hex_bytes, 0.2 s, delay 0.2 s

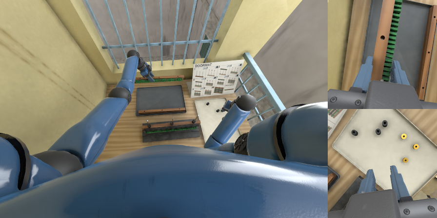R 404 642 298, 16 96 25, 83 0 -55, 32. L -93 664 598, 43 90 3, 6 0 -100, 37. Base. Camera 876, 0 90 44, 100 0 0

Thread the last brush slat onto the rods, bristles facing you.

83E804726800800800A9E863806733800800800FFF800800800
